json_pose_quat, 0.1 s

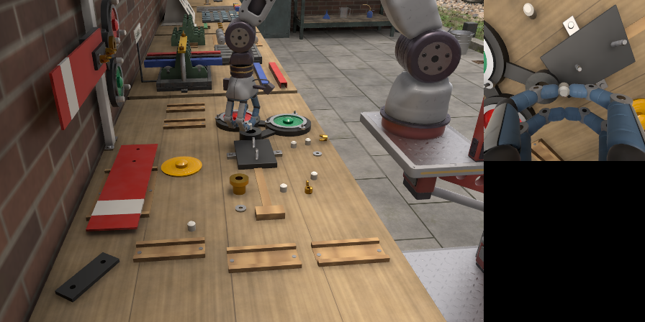R 735 -65 55, -1 1 -100, 52 86 0, 11, tips 19 -14 130, 18 13 130, -18 6 128, -18 -6 128. Base. Camera 833 1011 522, -8 -88 -47, -100 9 -1
{"arm": {"position": [0.735, -0.065, 0.055], "rotation": [0.007, -0.268, -0.964, -0.002], "gripper": 0.011, "thumb": [0.019, -0.014, 0.130], "index": [0.018, 0.013, 0.130], "middle": [-0.018, 0.006, 0.128], "ring": [-0.018, -0.006, 0.128]}, "base": [0.000, 0.000, 0.000]}

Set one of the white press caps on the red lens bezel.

{"arm": {"position": [0.760, -0.116, 0.055], "rotation": [0.006, -0.265, -0.964, 0.000], "gripper": 0.000, "thumb": [0.019, -0.009, 0.128], "index": [0.018, 0.004, 0.126], "middle": [-0.018, 0.004, 0.127], "ring": [-0.018, -0.004, 0.127]}}
